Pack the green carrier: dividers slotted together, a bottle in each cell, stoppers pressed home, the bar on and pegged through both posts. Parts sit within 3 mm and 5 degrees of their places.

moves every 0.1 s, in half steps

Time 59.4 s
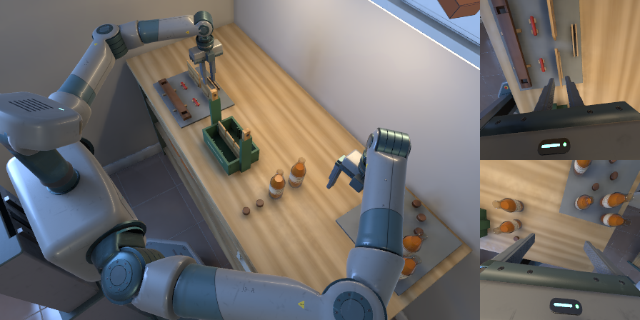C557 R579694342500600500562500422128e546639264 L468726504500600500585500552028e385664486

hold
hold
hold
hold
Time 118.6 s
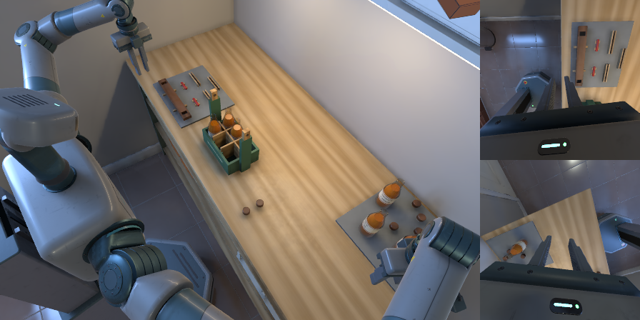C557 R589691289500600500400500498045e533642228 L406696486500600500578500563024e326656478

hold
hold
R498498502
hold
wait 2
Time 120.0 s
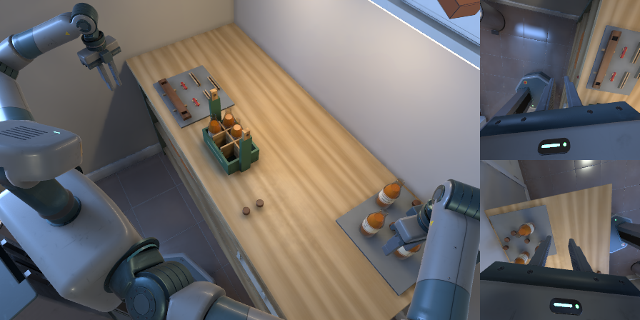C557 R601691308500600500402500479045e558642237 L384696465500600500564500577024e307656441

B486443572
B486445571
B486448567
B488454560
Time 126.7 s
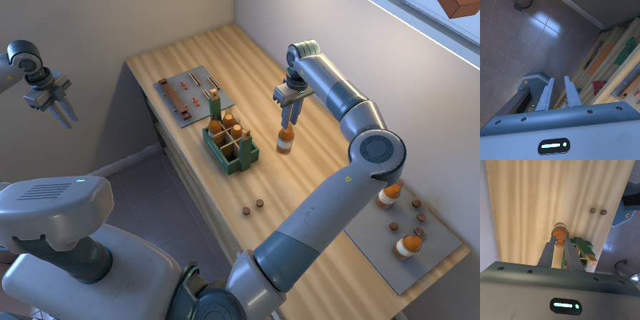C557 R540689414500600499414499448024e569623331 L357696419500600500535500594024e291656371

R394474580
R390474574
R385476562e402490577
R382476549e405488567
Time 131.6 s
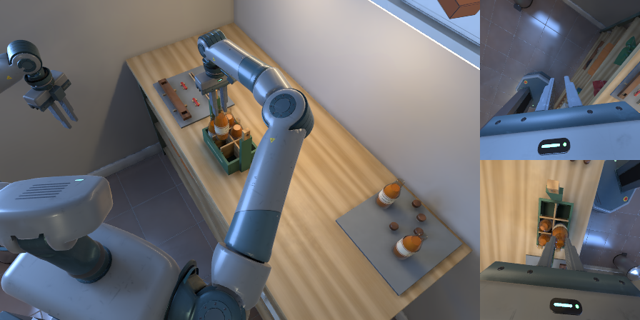C557 R484697433502600499415501448024e528625361 L357696419500600500535500594024e292656371

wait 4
R502496496
hold
hold
R503502492498500500500
R503508490498500502500
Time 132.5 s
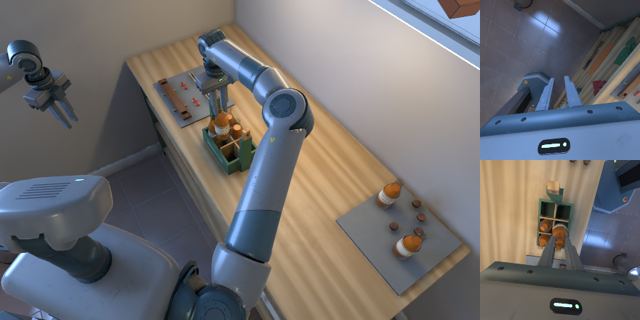C557 R484697433502600498415501448024e528625361 L357696419500600500535500594024e292656371

R503518490
R502524494
R502530494
R500536496
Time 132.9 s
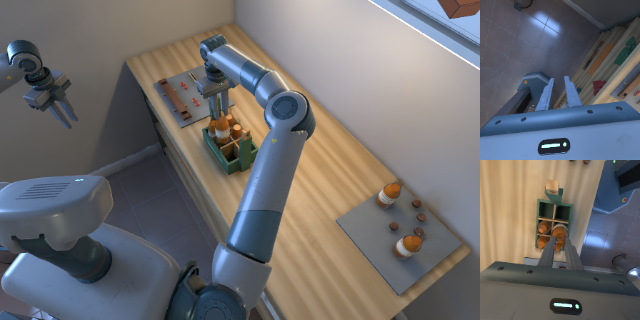C557 R485702432502600497415500448024e530627361 L357696419500600500535500594024e292656371

R500550496
R502566496
R502572496
R502570496
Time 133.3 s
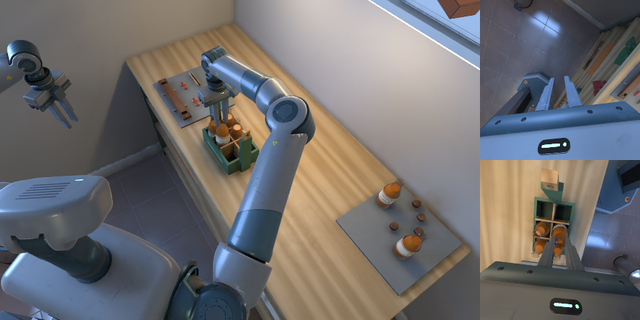C557 R485712432502600497415500448024e531633363 L357696419500600500535500594024e292656371

R500558496
R500542496
R500522496
hold
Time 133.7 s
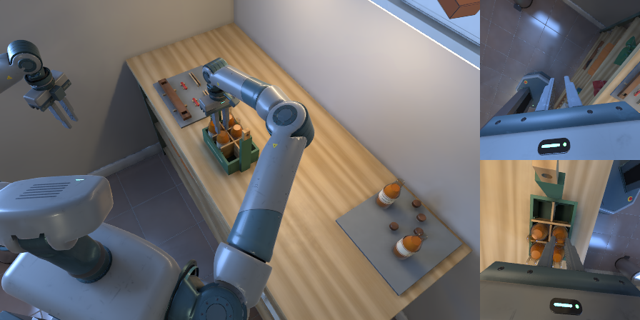C557 R485721432502600497415500448024e531638364 L357696419500600500535500594024e292656371

hold
hold
R500498496500500500518 L500498498
R500494496 L500500498
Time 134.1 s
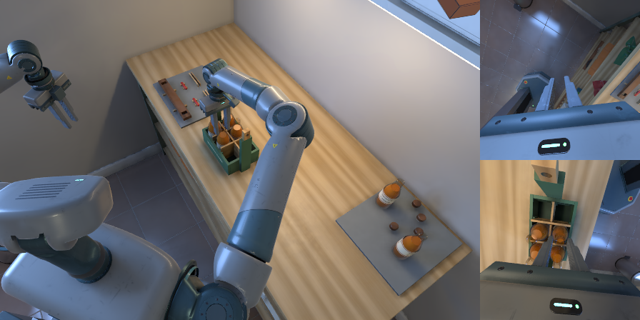C557 R484721432502600497415500448042e531638364 L357696419500600500535500594024e292656371

R500474496
R502452496e490472497 L500500498
R508432497 L500498498
R520424496
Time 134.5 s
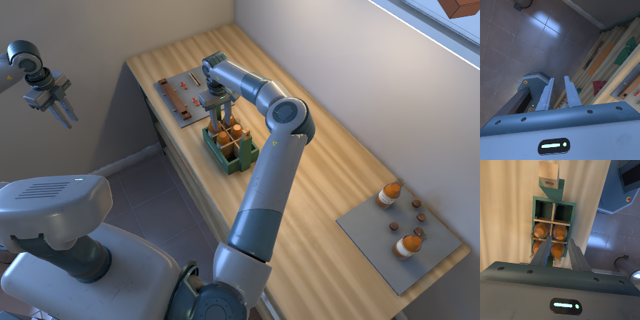C557 R485715432502600497415500447042e531634363 L357696419500600500535500594024e291656371

R551428488
R581434484
R610448476
R626458473
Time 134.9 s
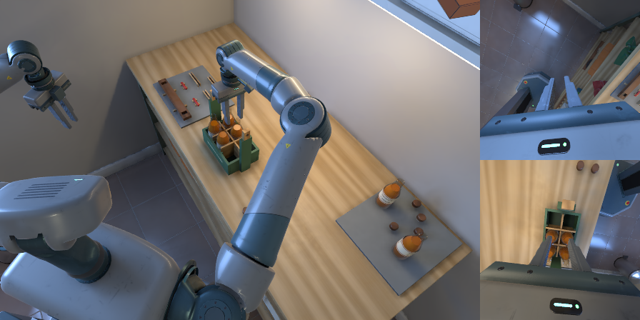C557 R499703429502600498415500448042e539628358 L357696419500600500535500594024e291656371

R633468466
R635474462500500500500
R634482458
R634486452e577498438
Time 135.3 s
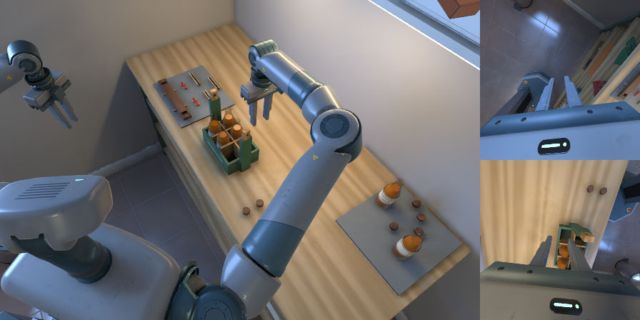C557 R522699423501600498415500447042e553627348 L356696419500600500535500594024e291656371

R634492448500500500500e575500433
R633494444
R631496440
R629496440500500500500
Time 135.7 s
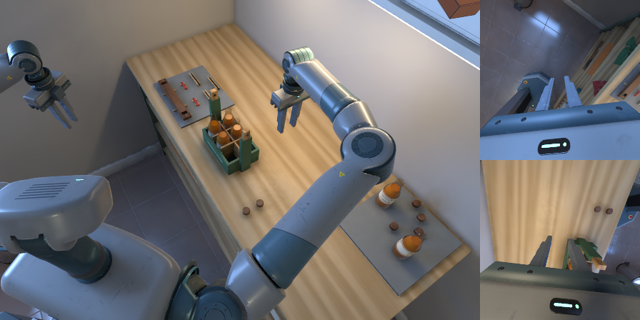C557 R544698414501600498415500447042e567627335 L357696419500600500535500594024e291656371

R629496440
R629498438
R629498438500500500500e549512432
R629498438e545514433
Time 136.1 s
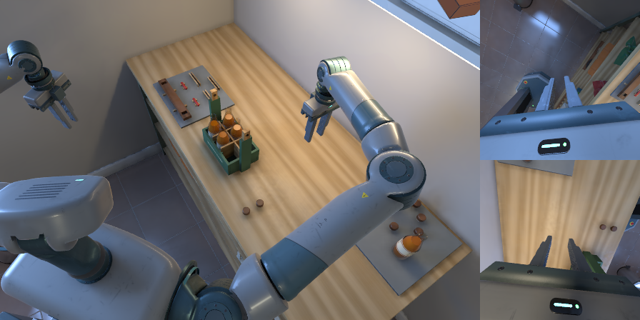C557 R566698404501600499415500447042e578629322 L357696419500600500535500594024e291656371

R629498438e539510435
R629500436
R627500435
R627500437500500500500
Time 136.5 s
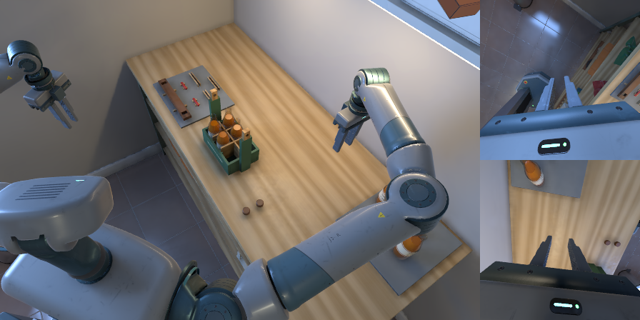C557 R588698394500600499415500447042e585632311 L357696419500600500535500594024e291656371

R627500437
R629502438
R627504437
R627506435502500498500
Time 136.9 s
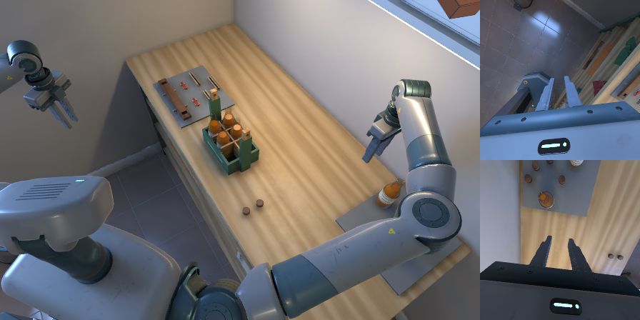C557 R608699385500600499415499447042e589636303 L357696419500600500535500594024e291656371

R627512437e512514479
R623518439
R606530446
R586542456
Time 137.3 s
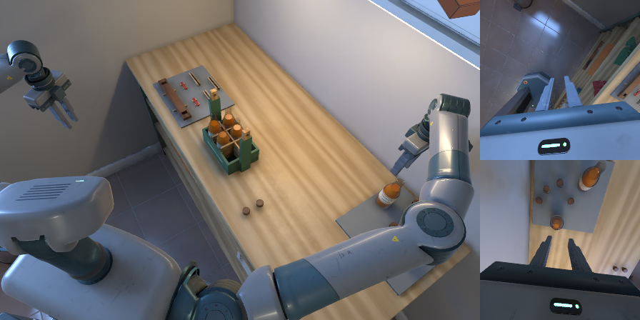C557 R631703374500600500415500447042e591639299 L357696419500600500535500594024e291656371

R554550472
R527550484
R509534493
hold
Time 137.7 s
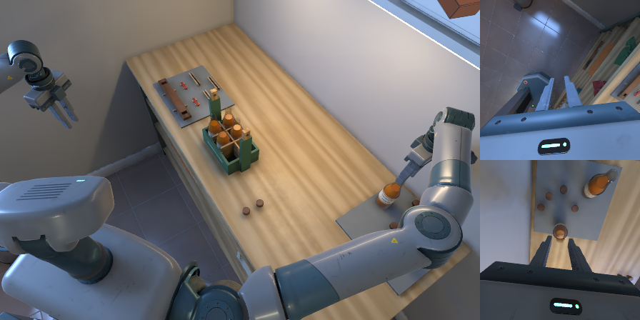C557 R636711372500600499415500447042e593643298 L357696419500600500535500594024e291656371

hold
hold
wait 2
R498498500
hold
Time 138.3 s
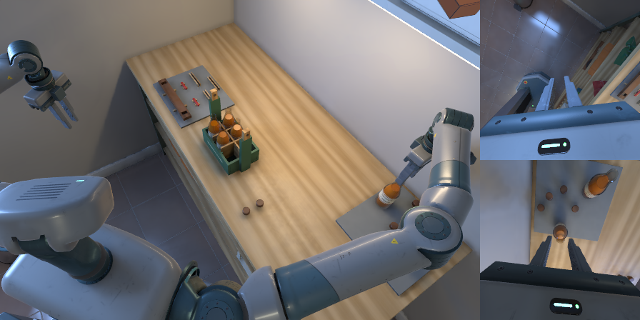C557 R636711372501600500415500447042e593643298 L357696419500600500535500594024e291656371

hold
hold
R496516498
R496536498
R496548498
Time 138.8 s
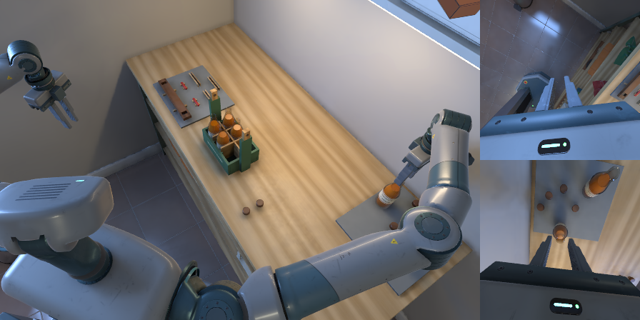C557 R636713372501600500415500447042e593644298 L357696419500600500535500594024e291656371

R498546498
R498532498
hold
hold
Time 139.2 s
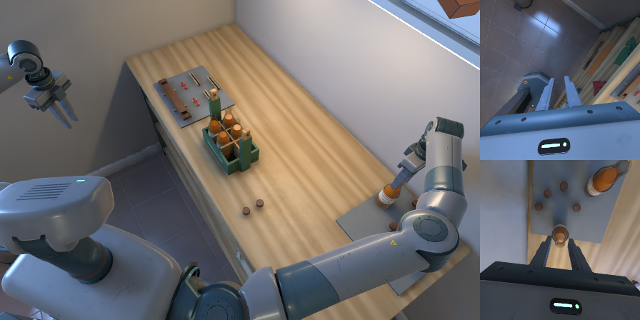C557 R636720372501600499415500447042e593647298 L357696419500600500535500594024e291656371

hold
R500498498500500500460
R500498498500500500460
R498498500500500500469
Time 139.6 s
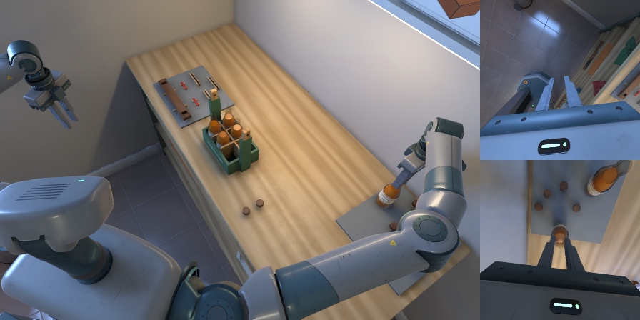C557 R636720372501600499415500447024e593647298 L357696419500600500535500594024e291656371

hold
hold
hold
R498474498
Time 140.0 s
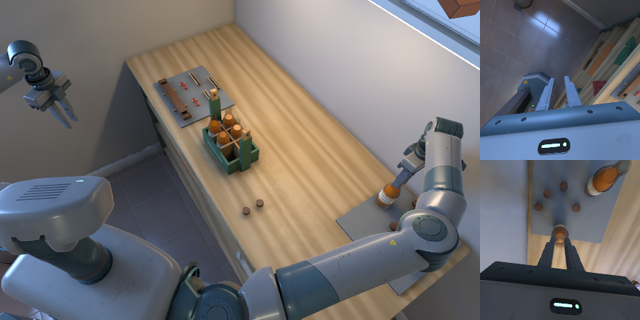C557 R635720372501600499415500447024e593647298 L357696419500600500535500594024e291656371

R494450502
R473430510
R448422522
R417428536
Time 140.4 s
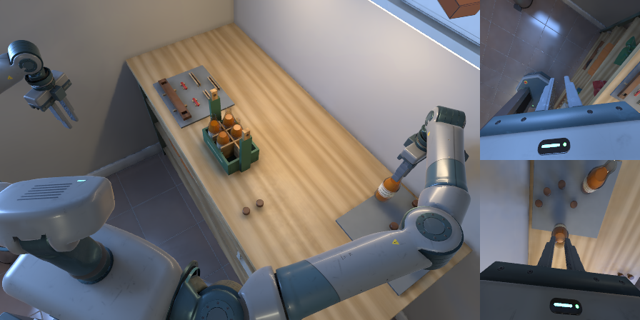C557 R632711374501600499415500447024e593643298 L357696419500600500535500594024e291656371

R396436548e486464521
R382450555e482462527
R375456559
R373462559
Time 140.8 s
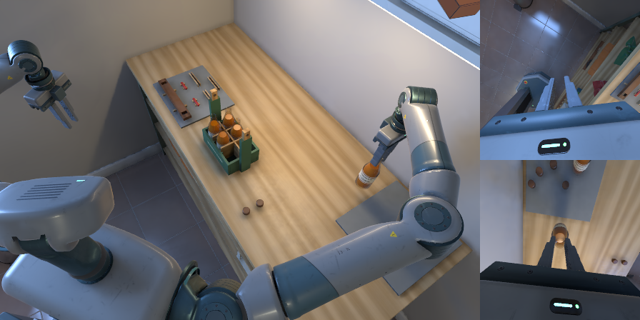C557 R613702383501600499415501447024e590637301 L357696419500600500535500594024e291656371

R373464559
R373468559502500502500
R373468559e468472558
R373470559e463472561
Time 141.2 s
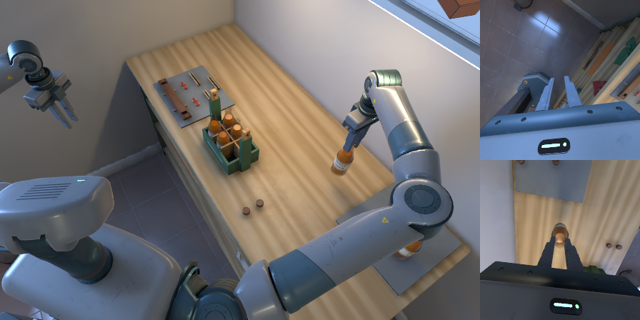C557 R589696395500600500415500447024e586633308 L357696419500600500535500594024e291656371

R371470559e459470567
R371472559e455474571
R371470559e448472574
R373472557
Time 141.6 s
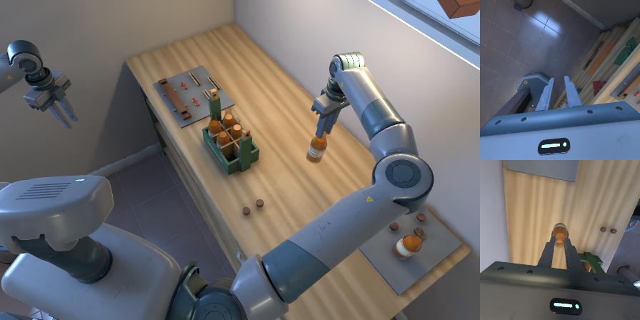C557 R567692405500600500415500447024e579627319 L357696419500600500535500594024e291656371

R373472557
R373472557
R373474557
R374476555
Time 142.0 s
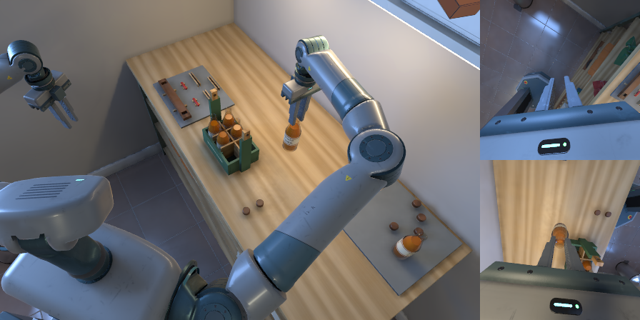C557 R545688416500600500415500447024e569624331 L357696419500600500535500594024e291656371

R372478553e420484576
R370480550e414484574
R368486544e415488570
R375496531e425494559
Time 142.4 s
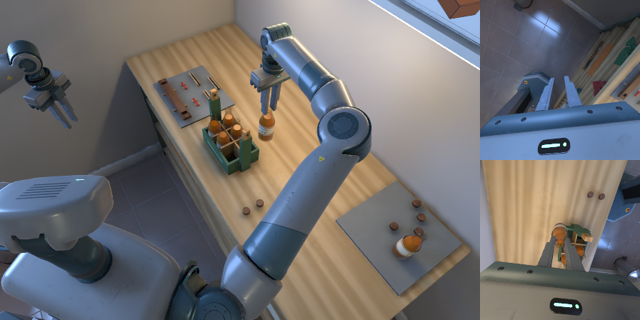C557 R523686425500600500415500447024e555621343 L356696419500600500535500594024e291656371

R387510516e438500547
R414526500e461508533
R441540490e480514521
R471544490e495520514
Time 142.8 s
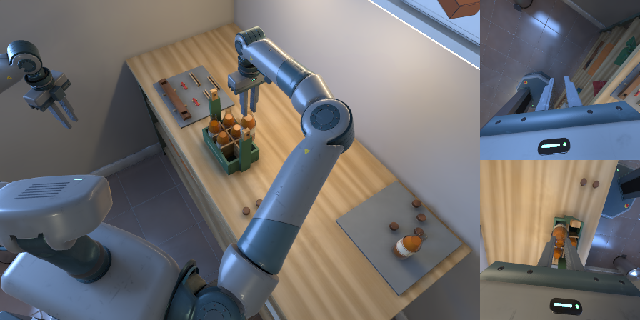C557 R508691425501600500415501447024e548621349 L356696419500600500535500594024e291656371

R488542493e499522512
R498526496e499518510
Re497512508
R502500496
